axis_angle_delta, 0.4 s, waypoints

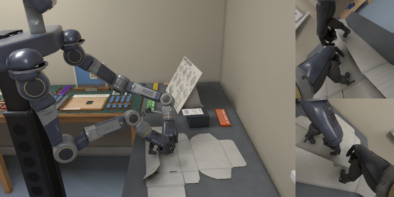R 506 -36 35, 6 0 -100, 100 -4 6, 32, tips 13 14 107, 16 78 108, 6 44 74, -10 40 66, -21 39 60. L 527 59 10, 3 -3 -100, -3 100 -3, 41, tips 12 -11 115, 15 -89 118, 6 -43 75, -10 -40 67, -21 -39 60. Base. Camera 553 -1014 749, -9 91 -40, 100 8 -5

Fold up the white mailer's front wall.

right position: 0.8 -0.2 -2.0; rotation: -0.08 -0.96 -0.27 0.9; gripper: 2.5; thumb: 0.8 0.8 -0.2; index: 0.0 0.0 0.0; middle: 0.0 0.0 -0.1; ring: 0.0 0.0 -0.1; little: 0.1 0.0 0.0
left position: -0.4 0.0 -2.2; rotation: 0.35 0.87 -0.35 1.6; gripper: 3.6; thumb: 0.8 -0.1 0.1; index: 0.2 0.6 0.1; middle: 0.0 0.0 0.1; ring: 0.0 0.0 0.0; little: 0.0 0.1 -0.1
base: 0.0 0.0 0.0
